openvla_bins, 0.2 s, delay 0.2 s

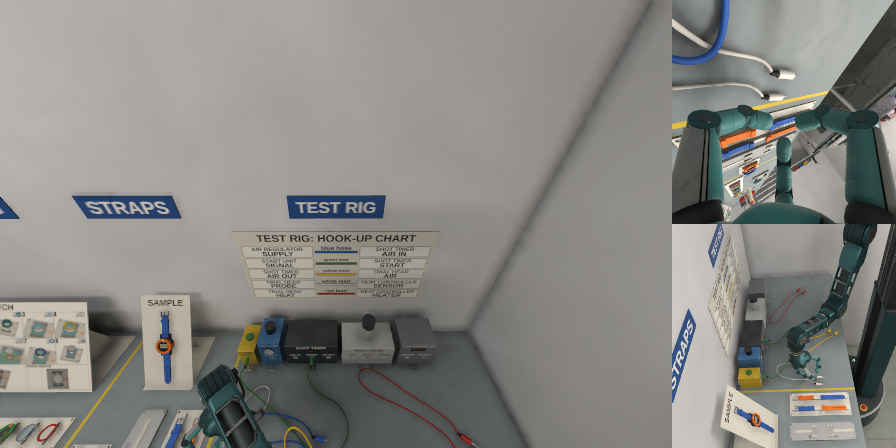R -323 593 564, -30 95 -5, -22 -12 -97, 29, tips 0 -23 137, 19 11 136, -20 11 137. Base. Head 0 33. Camera 1668, 0 -84 -55

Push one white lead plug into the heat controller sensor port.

125 131 127 122 122 118 49 128 128 128 128 128 128 128 128 128 128 128 128 128 128
